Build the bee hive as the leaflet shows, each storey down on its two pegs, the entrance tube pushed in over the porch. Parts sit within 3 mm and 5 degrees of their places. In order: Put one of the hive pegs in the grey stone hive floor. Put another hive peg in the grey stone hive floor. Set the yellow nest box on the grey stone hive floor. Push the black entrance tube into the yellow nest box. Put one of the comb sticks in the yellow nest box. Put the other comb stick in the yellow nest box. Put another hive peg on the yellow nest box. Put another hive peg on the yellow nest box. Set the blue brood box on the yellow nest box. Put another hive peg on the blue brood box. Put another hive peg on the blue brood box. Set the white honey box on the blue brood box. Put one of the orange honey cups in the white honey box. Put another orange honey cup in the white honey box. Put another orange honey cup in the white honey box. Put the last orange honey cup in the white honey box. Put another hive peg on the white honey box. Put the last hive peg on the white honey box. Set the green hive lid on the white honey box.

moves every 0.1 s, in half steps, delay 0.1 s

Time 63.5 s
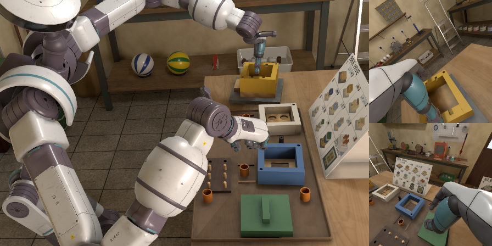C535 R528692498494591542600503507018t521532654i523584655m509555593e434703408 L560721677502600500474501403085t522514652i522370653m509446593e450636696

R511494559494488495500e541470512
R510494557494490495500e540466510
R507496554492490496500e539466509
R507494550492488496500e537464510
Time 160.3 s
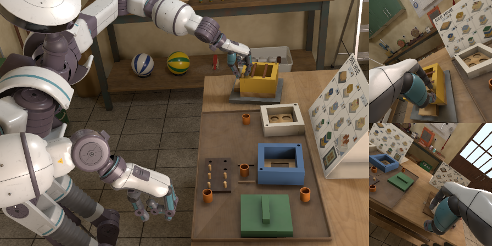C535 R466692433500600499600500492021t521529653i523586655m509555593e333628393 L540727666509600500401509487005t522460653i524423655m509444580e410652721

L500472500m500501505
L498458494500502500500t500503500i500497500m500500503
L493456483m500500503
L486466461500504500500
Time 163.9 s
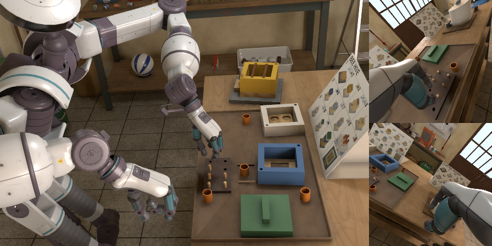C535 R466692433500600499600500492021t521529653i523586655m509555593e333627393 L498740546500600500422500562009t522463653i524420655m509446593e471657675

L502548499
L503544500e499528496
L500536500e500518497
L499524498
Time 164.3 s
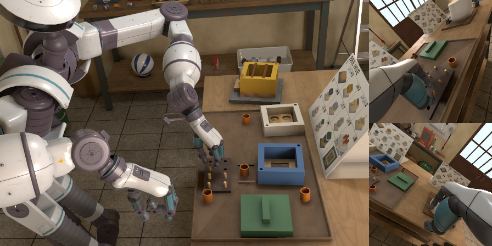C535 R466692433500600499600500492021t521529653i523586655m509555593e333627393 L499750546499600500421500561009t522463653i524420655m509446593e471664674

hold
L501502502
hold
Lt500498500i500503500
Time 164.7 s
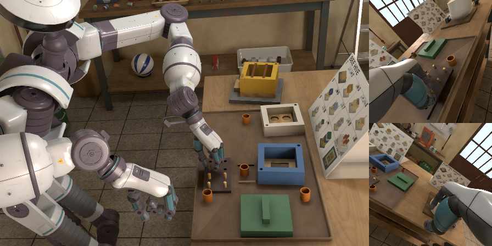C535 R466692433500600499600500492021t521529653i523586655m509555593e333627393 L498751546499600500421500561009t522463653i524420655m509446593e471665674

Lt500496500i500504500
Li500504500
Lt499497500i500505500
Lt500497500i501505500
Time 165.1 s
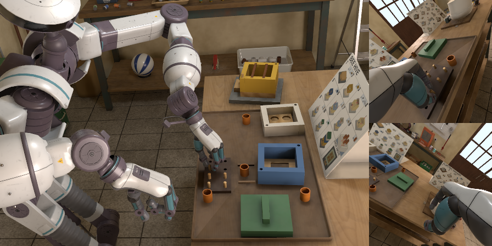C535 R466692433500600499600500492021t521529653i523586655m509555593e333627393 L498751546500600500421500561003t522459653i524425655m509446593e470665674

Lt500497500i501505500
Lt500497500i501505500
Lt500497500i501505500
Lt500499500i500502499
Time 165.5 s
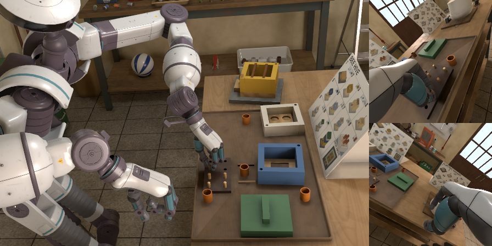C535 R466692433500600499600500492021t521529653i523586655m509555593e333627393 L498751546500600500421500561000t522457653i525430655m509446593e470665674

Lt500495499i500505498m500500498
Lt501491497i501508497m500501496
Lt501490497i501509497
Lt502490497i502510497m500500496
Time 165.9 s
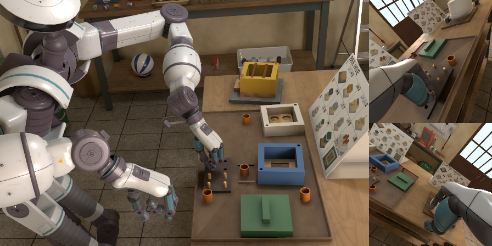C535 R466692433500600499600500492021t521529653i523586655m509555593e333627393 L498751546500600500421500561000t521456653i524430655m509447590e470665674

Lm500500496
Lm500500496
Lm500500496
hold
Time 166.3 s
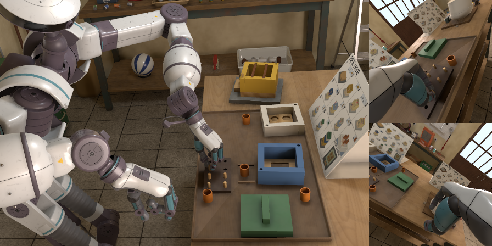C535 R466692433500600499600500492021t521529653i523586655m509555593e333627393 L498751546500600500421500561000t521456653i525431655m509447585e470665674

L500490500m500500496
L500472500
L507458512500498500500
L516450533500496500500m500499498e481458531
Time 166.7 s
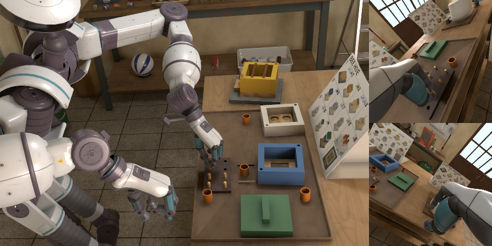C535 R466692433500600500600500492021t521529653i523586655m509555593e333627393 L499746547500600500421500561000t521456653i525431655m509447581e470662676

L529450556500496500500e469450545
L543454575500494500500e455456558
L549464588500492500500m500498499e447466563
L552466591500492500500e445468560
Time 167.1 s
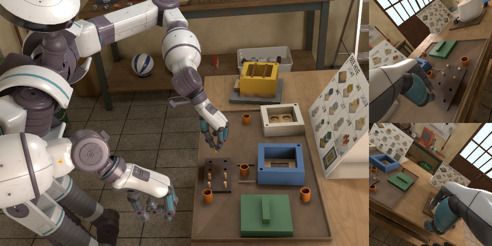C535 R466692433500600500600500492021t521529653i523586655m509555593e333627393 L508736562500600499418501557000t521456653i525431655m509445579e461652688

L550472592501492502500e446474555
L552472591500490500500e448476548
L552476591500488500500e450480544
L553476593501488502500e452484540
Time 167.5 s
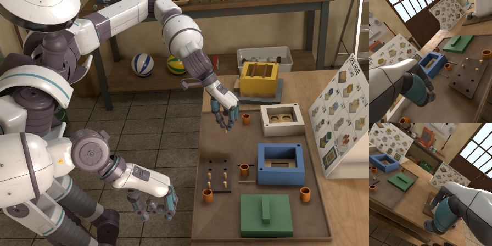C535 R466692433500600500600500492021t521529653i523586655m509555593e333627393 L519730582500600499414500551000t521456653i525431655m509444579e449648699

L555474591500486500500e454486536
L553480593500484500500e460490530
L553482593503484500500e465492526
L553480593502484499500e468492521
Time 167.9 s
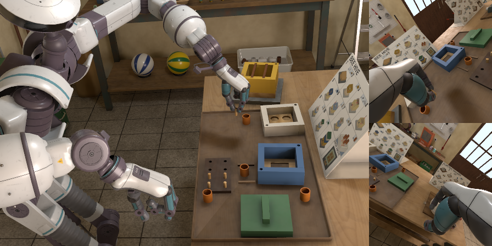C535 R466692433500600500600500492021t521529653i523586655m509555593e333627393 L531725603500600499409500541000t521456653i525431655m509444579e440645705

L553482593500482500500e470494520
L553480593500482500500e473496517
L553482593502482499500e479496513
L551484594502482499500e483496510
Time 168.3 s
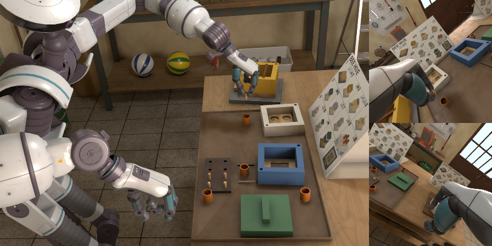C535 R466692433500600500600500492021t521529653i523586655m509555593e333627393 L542721623500600499404500529000t521456653i525431655m509444579e434644709

L553484593502484499500e488494507
L554486594502484499500
L554486594500484500500
L551488594500486500500
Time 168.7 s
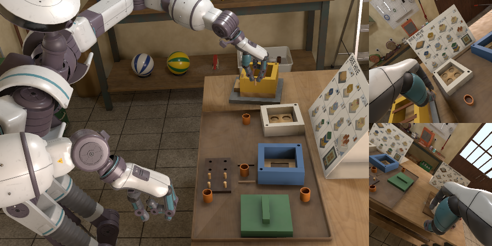C535 R466692433500600499600500492021t521529653i523586655m509555593e333627393 L554718644500600499401500517000t521456653i525431655m509444579e432644710

L554488594502488499500e503496498
L554490594502488499500e506492495
L554490594502488499500
L554492594502490499500
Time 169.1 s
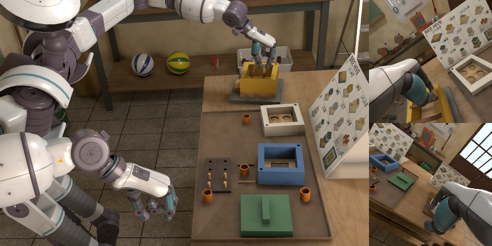C535 R466692433500600499600500492021t521529653i523586655m509555593e333627393 L566716664500600499400500508000t521456653i525431655m509444579e434644709

L553494593502492499500
L553500593502492499500
L547508585502494499500e527508483
L537518567502496499500t503490497e525508484
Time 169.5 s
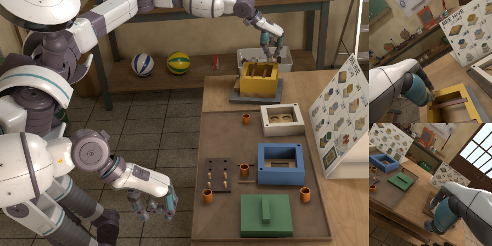C535 R466692433500600499600500492021t521529653i523586655m509555593e333627393 L577715684500600499400500502000t521456653i525431655m509444579e439646706

L525524541502496499500
L510532517
L502524503
hold
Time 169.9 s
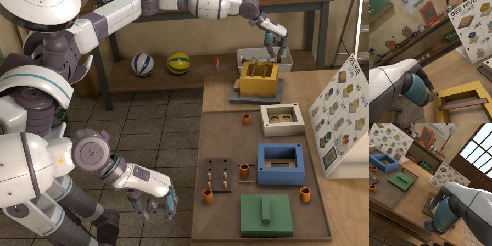C535 R466692433500600499600500492021t521529653i523586655m509555593e333627393 L581721690500600499400500501000t522455653i525431655m509444579e442649704

hold
hold
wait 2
L502502499
L502502499500500497500
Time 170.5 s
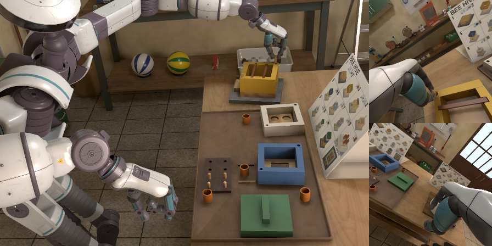C535 R466692433500600499600500492021t521529653i523586655m509555593e333627393 L580721690500600499400500501000t522455653i525431655m509444579e442649704

L499502498499500496500
L499504498499500496500
hold
L500504500500500497500
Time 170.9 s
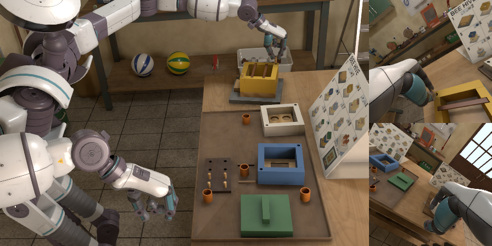C535 R466692433500600499600500492021t521529653i523586655m509555593e333627393 L581722690503600499400503501000t522455653i525431655m509444579e441649705

L500504500499500496500
L500504500499500496500
L500504500500500497500
L500508500
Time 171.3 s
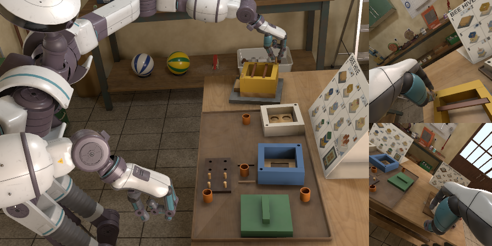C535 R466692433500600499600500492021t521529653i523586655m509555593e333627393 L581722689506600499400506501000t522455653i525431655m509444579e440650706

L500512500
L502510499
L502510499
L500510500
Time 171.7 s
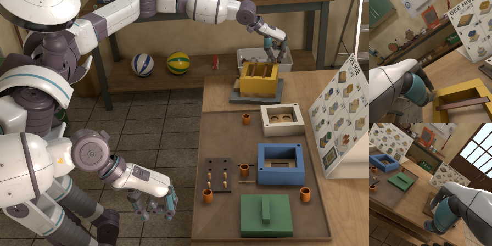C535 R466692433500600499600500492021t521529653i523586655m509555593e333627393 L581725689506600499400506501000t522455653i525431655m509444579e440651706

L498510501
L500508500
L500508500
hold
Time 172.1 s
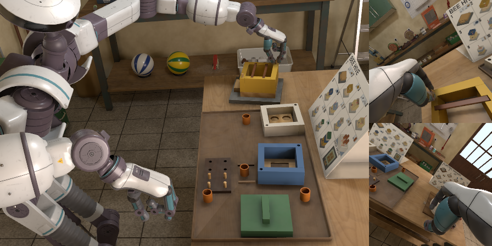C535 R466692433500600499600500492021t521529653i523586655m509555593e333627393 L581727689506600499400506501000t522455653i525431655m509444579e440652706

hold
Lt502493498i501508497
Lt501498499i500503499
Lt500501500i500499500
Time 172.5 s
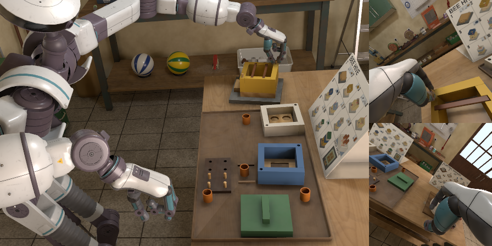C535 R466692433500600499600500492021t521529653i523586655m509555593e333627393 L581727689506600499400506501000t522455653i525430655m509444579e440652706

hold
Lt500501500
Lt500502500i500499500
Lt500504500i500497499
Lt500506500i499496499
